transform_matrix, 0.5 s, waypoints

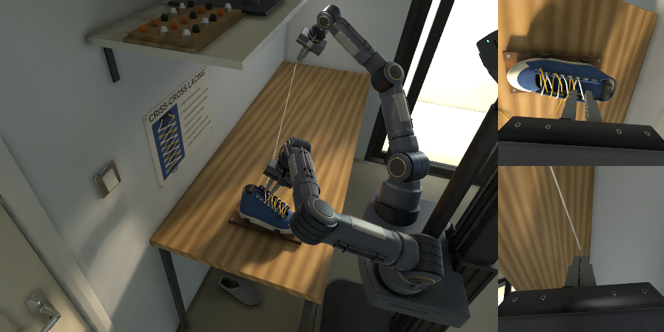R 533 -551 494, 43 -31 -85, 89 0 45, 3. L 525 -26 203, 36 -3 -93, 93 -7 36, 13. Base. Camera 363 818 1047, 21 -73 -65, -96 -28 0
right matrix: 0.139 0.892 0.429 0.533 0.952 0.000 -0.307 -0.551 -0.274 0.451 -0.849 0.494; gripper: 0.003
left matrix: 0.073 0.930 0.361 0.525 0.997 -0.068 -0.026 -0.026 0.001 0.362 -0.932 0.203; gripper: 0.013
base: 0.000 0.000 0.000

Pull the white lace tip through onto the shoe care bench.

right matrix: 0.496 0.802 0.333 0.557 0.868 -0.474 -0.150 -0.367 0.038 0.363 -0.931 0.498
left matrix: 0.606 0.755 0.252 0.519 0.791 -0.604 -0.094 0.014 0.082 0.256 -0.963 0.215
